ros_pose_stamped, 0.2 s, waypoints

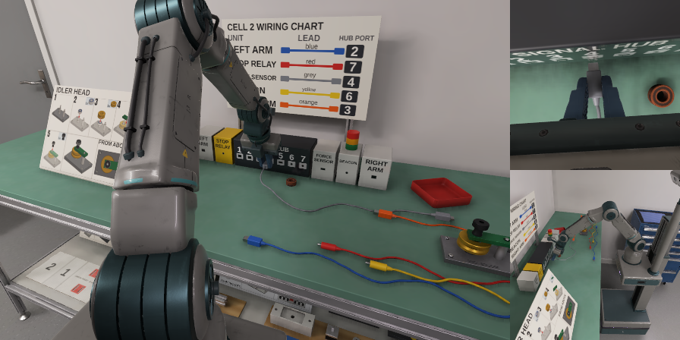R 693 66 48, 42 -3 -91, -6 -100 0, 16. Base. Camera -127 -187 468, 84 30 -46, 32 -95 -2
pose: {position: {x: 0.6931, y: 0.0661, z: 0.0478}, orientation: {x: 0.976, y: -0.031, z: 0.215, w: 0.007}}
gripper: {position: 0.0159}
base: {forward: 0.0000, left: 0.0000, turn_left: 0.000}

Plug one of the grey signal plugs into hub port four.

pose: {position: {x: 0.6982, y: 0.0658, z: 0.0472}, orientation: {x: 0.976, y: -0.031, z: 0.215, w: 0.007}}
gripper: {position: 0.0000}
